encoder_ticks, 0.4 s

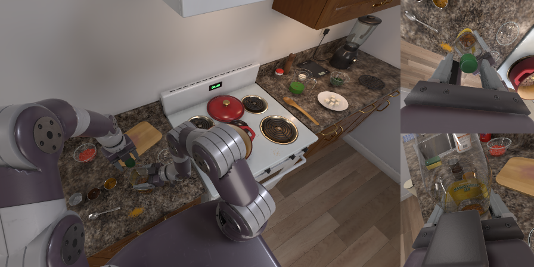R joints -12 44 72 63 -50 -68 2, 432 55 1025, 44 83 -35, 88 -47 -1, 77. L joints -20 31 4 109 1 36 -146, 430 54 1184, 1 -1 -100, 24 -97 1, 59. Torso joints 936. Camera 9 -35 1803, 53 -28 -80, -47 -88 0
1907,2543,2866,2766,1477,1270,2067,77,1822,2398,2095,3286,2054,2453,382,59,936

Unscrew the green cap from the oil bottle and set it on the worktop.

1908,2539,2867,2769,1475,1270,2068,73,1822,2398,2095,3286,2054,2453,382,59,936
